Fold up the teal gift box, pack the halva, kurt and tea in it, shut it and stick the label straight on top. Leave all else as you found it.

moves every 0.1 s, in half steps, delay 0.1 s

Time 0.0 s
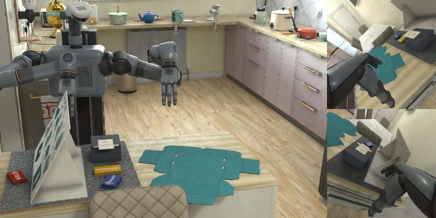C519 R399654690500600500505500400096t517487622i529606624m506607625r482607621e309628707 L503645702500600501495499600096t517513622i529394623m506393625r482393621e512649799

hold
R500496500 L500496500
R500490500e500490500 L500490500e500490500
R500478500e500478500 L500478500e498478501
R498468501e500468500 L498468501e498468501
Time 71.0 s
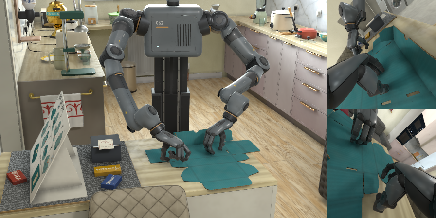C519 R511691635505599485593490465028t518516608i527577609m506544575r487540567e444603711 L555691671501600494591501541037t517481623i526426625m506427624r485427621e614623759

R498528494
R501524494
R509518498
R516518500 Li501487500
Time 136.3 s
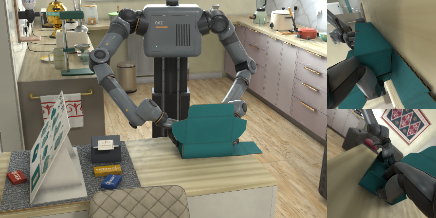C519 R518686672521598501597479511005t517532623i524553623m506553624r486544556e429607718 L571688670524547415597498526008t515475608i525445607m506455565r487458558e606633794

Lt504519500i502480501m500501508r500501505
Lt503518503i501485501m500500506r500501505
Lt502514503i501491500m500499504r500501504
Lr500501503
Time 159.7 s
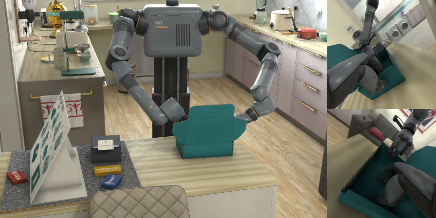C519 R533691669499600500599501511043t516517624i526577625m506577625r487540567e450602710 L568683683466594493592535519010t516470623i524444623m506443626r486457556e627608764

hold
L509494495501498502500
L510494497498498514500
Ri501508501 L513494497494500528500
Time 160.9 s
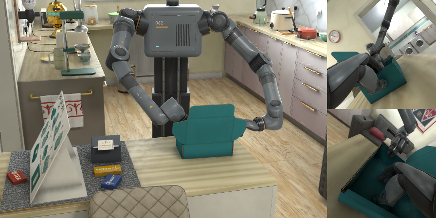C519 R533691669499600500599501512044t516516623i526576625m506577624r487540567e450603710 L569683683434574486572568516011t516468622i525441625m506441628r486457556e620619765

Rt502499500 L498488494506500469500
L498490494506500467500
L498492494508500465500
Rt502500500 L499494493506500467500t506465484i499517492m500523486
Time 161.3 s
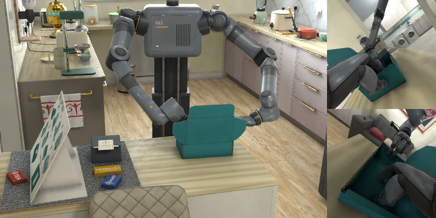C519 R533691669500600500599500511044t517516623i526577625m506577624r487540567e450603710 L568683683458590491588543519009t516470622i524444624m506444626r486457556e626610765

L503494495504498479500
L506496495
Rt501500501 Lt506463483i499514493m500521488
Rm500499501
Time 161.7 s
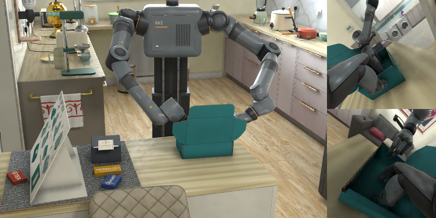C519 R533691669500600500599500511044t518516623i526577625m506577624r487540567e450603710 L568683683466594493592535520009t516470623i524445623m506444626r486457556e628607764

Rt500500501 L506498495500500497500t505466485i499513494m500519489
L506506495501500494500t504473490i499510496m500516491
L505514493502500490500t503479493i499507498m500513493
Rt500499500m500498501 L505524493504498486500t503483494i500505498m500512494
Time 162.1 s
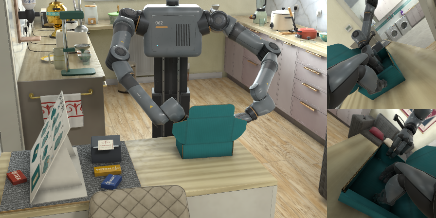C519 R533690669499600500599501511044t518517624i526577625m506578625r487540567e450602710 L568683683468594493592533519009t516470623i524444623m506444626r486457556e628607763

L506532495504498486500t502485495i500504498m500510495
L506540495504500486500t502487497i500503499m500510496
Rt500498500 L506546495504500486500t502489497e496500485
L507544497505498491500t501490498i500503499m500510497
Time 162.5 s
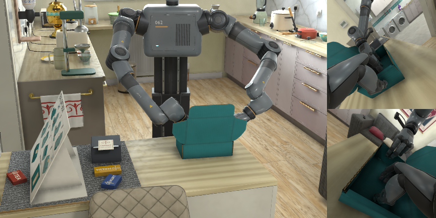C519 R533690669499600499599501511044t517517624i526577625m506578625r487540567e450603710 L568684683477597494595523519010t517470622i524442624m506443625r486457556e628605761

L507542497t501492498m500510497
Rm500497500 Lt501492499m500510497
Rt499498499 L507540497t501492499
Lt501494499i500502500m500507498
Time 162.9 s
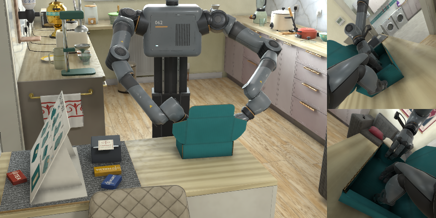C519 R533690669500600499599501510044t517517624i526577625m506578625r487540567e450603710 L568685683479598494596522520012t517471622i524442623m506442625r486457556e628605761

Lt500497499i500501500m500502499
Rt500500501i501507500m500496500 Lt500500499i500499500m500499500
Lt500501500
Rt500501500 Lt500501500i500498500m500499500
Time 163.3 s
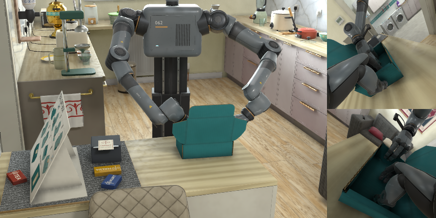C519 R533691669500600499599500510046t516516624i526578625m506578625r487540567e450603710 L568686683479598494596522520015t517472622i525441624m506440625r486457556e628605760

Rt501501500 L509526498504500499500t500502500i500498500m500498500
Lt500506500i501492500m500493499r500501502
Rt501502500 Lt500513501i501486501m500482499r500502506
Li501486501r500503510
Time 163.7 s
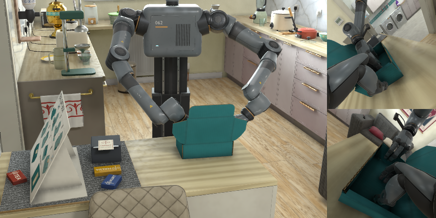C519 R533691669499600499599501511046t516515623i526578624m506578624r487540567e450603710 L568686683480598493596521519029t517478623i525433624m506433625r486457556e628605761

Ri500505501 Lt500507501m500490500r500502508
Rt501503500 Lt500501500r500501512
Lt500498500i500498500r500500511
L500522497r500500512
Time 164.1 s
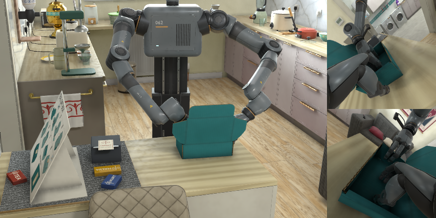C519 R533691670499600499599501511045t517515623i526577624m506577624r487540567e450603710 L569686683479598492596522520044t517484623i526424625m506422625r487461563e628605762

L497484497509500495500r500499511
Rt501504501m500497501 L495440494511498491500r500498509
R490532500t501504500i501506502 L502422490512490496500m500501500r500499501
R490532500 L514436499514478504500r500500496
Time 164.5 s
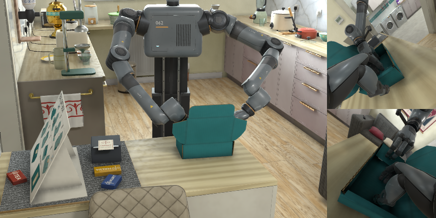C519 R533690669499600500599501511044t517516624i526577625m506577625r487540567e450602710 L569675683483599496595517524044t517483623i526423625m506423625r487459573e632597762

L520460499513470510500r500501494
Rt499500500m500497500 L523480500513468513500r500500495e514472520
Rt499498500m500498500 L523490497513468516500
R490534500i501507500 L522494498513468516500r500500499
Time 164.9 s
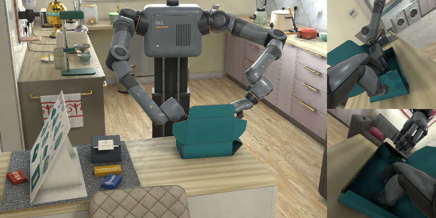C519 R533690669500600500599500511041t517519624i526576625m506576625r487540567e450603710 L573668684476597500587521545043t517483623i526423625m506423625r487460567e635591767

L522496498513468516500
Rt500498500m500499500 L522498498511466514500
Rt500497500 L523500497511466514500
L522498498513468516500
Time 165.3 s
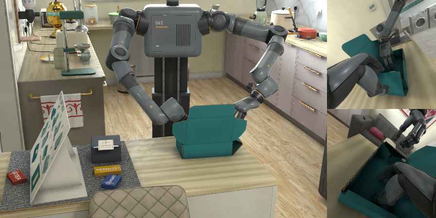C519 R533691670499600500599501511042t517518623i526576625m506576624r487540567e450603710 L577666685465594501569525567043t517483623i526423625m506423625r487460567e637587773

L520498499511468514500
Rt500497500m500500501 L520498499511468514500
L522498498511468514500
Rt499496501 L522498498511468514500
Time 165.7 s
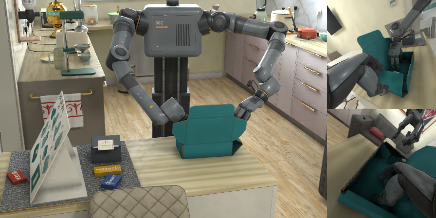C519 R533691669500600500599500511042t517518623i526577624m506576624r487540567e450603710 L581665686455589499548525584043t517483623i526423625m506423625r487460567e638583777

Rm500501501 L520498499513468516500
L520498496513468516500
Ri501507501 L521498494513468516500
L522500490513468516500
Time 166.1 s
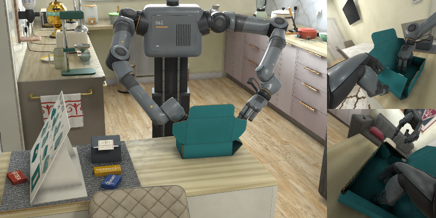C519 R533690670499600500599501511043t517517624i526577625m506576624r487540567e450602710 L586663686445583494519520596043t517483623i526423625m506423625r487460567e639578780

Rm500501500 L522502480513468516500
Rm500502500 L521504475513472516500
Rt499496500 L513504482509484511500
Rm500502501
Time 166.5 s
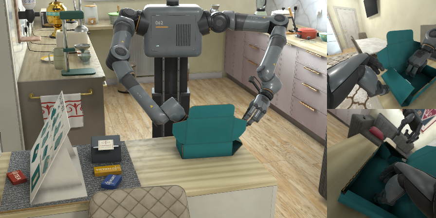C519 R533690669499600500599501511043t517518624i526577625m506576624r487540567e450602710 L589663683438578489499513599043t517483623i526423625m506423625r487460567e639576779

L501504494
Rt499495500 L501504494500500500500
hold
hold
L499506498494510492500
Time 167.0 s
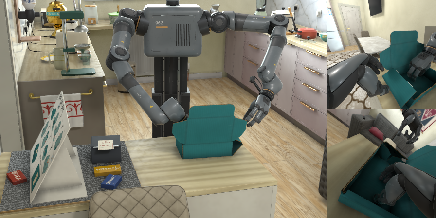C519 R533691669499600500599501511044t517516624i526577625m506577624r487540567e450603710 L589663683438577489498512599043t517483623i526423625m506423625r487460567e639576779

L497508503485520484500e498522514
L500510503481524482500e498528517
Rt500497500 L500510503481526482500e498530520
L500510503482524484500e496532521
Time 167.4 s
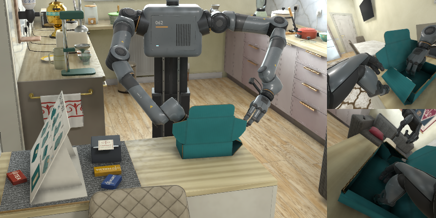C519 R533691669499600500599501511045t517516623i526577625m506577624r487540567e450603710 L589664684446583488517525595043t517483623i526423625m506423625r487460567e639582783

L500510503482524484500e495532519
Rt500498500 L500510503479524484500e494532515
L501512504479524484500
Rt500499500 L499512506482524484500
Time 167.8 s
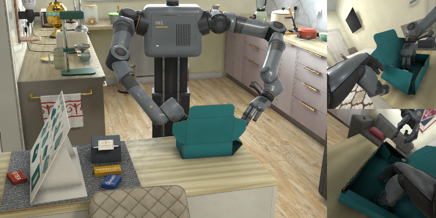C519 R533691669500600500599500511045t517515623i526577625m506577624r487540567e450603710 L589666686453587484535535587043t517483623i526423625m506423625r487460567e638588787

L497512503482524484500
L497512503480526485500
L497512503480526488500
L494516502481526489500
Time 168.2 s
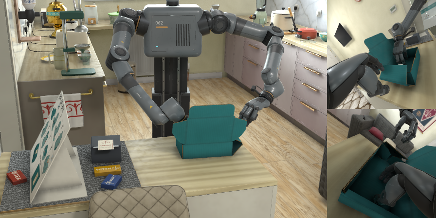C519 R533691669500600500599500511045t517515623i526577625m506577624r487540567e450603710 L588668688460589478555542572043t517483623i526423625m506423625r487460567e635595790

Rt500500501 L492518499481526492500
L488520494479526499500
L482522491479526506500
Ri500505501m500501501 L476526486483524514500
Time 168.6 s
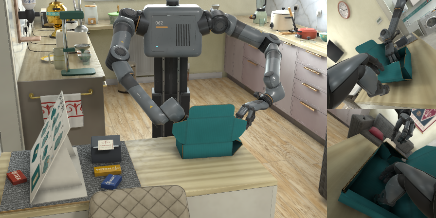C519 R533690669499600500599501511045t517516624i526578625m506577624r487540567e450603710 L585671688456585471570552548043t517483623i526423625m506423625r487460567e630607790

L471526483488524520500
L464520480491526520500e468548451
Rt501500500 L460516479493526516500
L460512479496526508500
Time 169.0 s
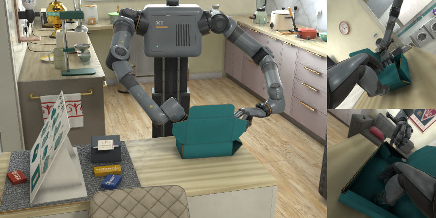C519 R533690669499600500599501511045t517516624i526577625m506577625r487540567e450602710 L576675685440575473569566529043t517483623i526423625m506423625r487460567e623619780

L458512480503524497500
L462514482507518484500t500501501
Rt501501499 L470512485509512472500
L480512488509506467500
